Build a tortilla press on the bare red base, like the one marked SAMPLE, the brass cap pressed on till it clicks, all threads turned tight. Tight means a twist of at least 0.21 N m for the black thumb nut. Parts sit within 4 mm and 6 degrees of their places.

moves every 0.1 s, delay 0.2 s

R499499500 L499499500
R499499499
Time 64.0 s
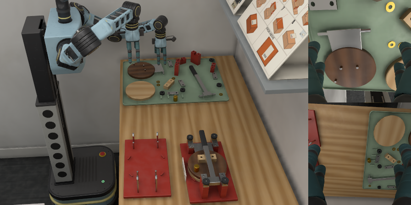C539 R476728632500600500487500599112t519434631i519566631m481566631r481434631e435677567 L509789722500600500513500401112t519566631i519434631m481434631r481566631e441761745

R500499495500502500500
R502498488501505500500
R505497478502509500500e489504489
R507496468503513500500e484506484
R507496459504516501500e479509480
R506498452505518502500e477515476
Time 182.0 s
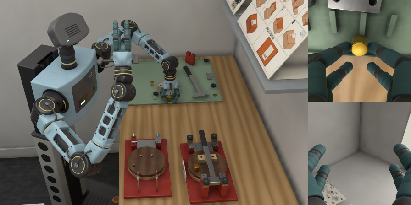C539 R474649541498425566502434425099t519442631i519558631m481558631r481442631e439753479 L521812648501600492599500512022t519518631i519481631m481483631r481519631e464734699

Lm500505500r500496500
Lm500505500r500496500
Lm500505500r500496500
Lm500505500r500496500
Lm500505500r500496500
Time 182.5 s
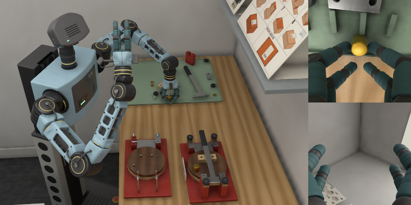C539 R474649541498425566502434425099t519442631i519558631m481558631r481442631e439753479 L521812648501600492599500512023t519519631i519480631m481490631r481513631e464734699

Lm500505500r500496500
Lr500496500
Lr500496500
Lr500496500
Lt500499500i500502500m500502499r500499500
Lt500491497i500515495m500515492r500487493
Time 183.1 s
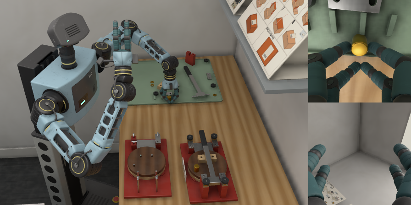C539 R474649541498425566502434425099t519442631i519558631m481558631r481442631e439753479 L521812648501600492599500512023t519519631i519480631m481494632r481508631e464734699

Lt500496500i500505500m500502499r500496499
Lt500497499i500506498m500507497r500493497
Lt500488495i500519492m500519489r500481490
Lt500480490i500531483m500530479r500470480
Lt500479490i500533482m500532477r500468478
Li500533481r500468478
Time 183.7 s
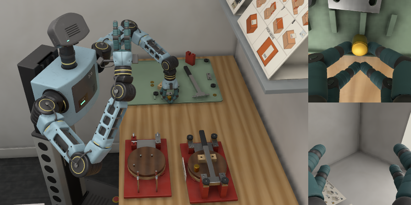C539 R474649541498425566502434425099t519442631i519558631m481558631r481442631e439753479 L521812648501600492599500512018t519517630i519483631m481496631r481507631e464734699

L498494497
L496488492500499500500
L492480477500498500500
L487473462500496500500
L482467447500495500500
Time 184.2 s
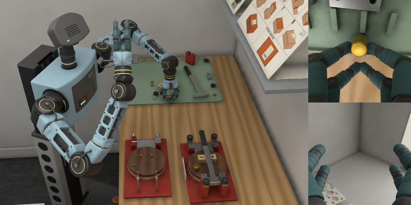C539 R474649541498425566502434425099t519442631i519558631m481558631r481442631e439753479 L521810647501600492599500513017t519516630i519483631m481497630r481506631e464734699

L479464439500494500500e529498484
L478462435500493500500e536496478
Re500500500 L478461434500493500500e541492471
L478461434500494500500
L478463434500494500500
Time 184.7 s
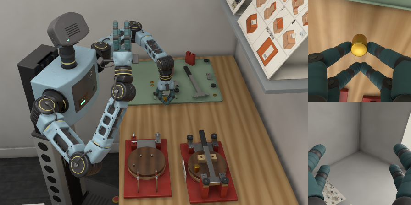C539 R474649541498425566502434425099t519442631i519558631m481558631r481442631e439753479 L513795623502600492598500522017t519516630i519483631m481497630r481506631e477733692

L477468432500494500500
L476474429499493501500e542486442
L475484426499493501500
L475492425499492501500
L474498424499492500500
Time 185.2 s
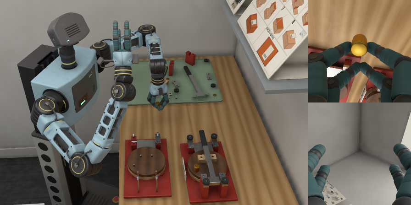C539 R474649541498424566502434425099t519442631i519558631m481558631r481442631e439753479 L504781593503600493595499531017t519516630i519483631m481497630r481506631e496728669

L474499424499492500500e518496423
L474500424499493500500e509494420
L474500424499493500500
L475500424498493500500
L475499425498493500500
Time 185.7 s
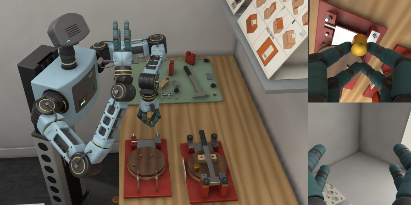C539 R474650541498424565502434424099t519442631i519558631m481558631r481442631e439753479 L494780559503600494591499542017t519516630i519483631m481497630r481506631e504725634

L475499425498492500500
L475501428498492499500e471499428
L480508442498494499500
L486513460498496499500
L493512480
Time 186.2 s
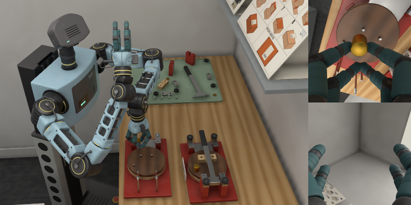C539 R474649541498424565502435424099t519442631i519558631m481558631r481442631e439753479 L484780526504600495585499552017t519516630i519483631m481497630r481506631e494725603

L498507493
L500502499499500500500
hold
hold
L500509501500500501500
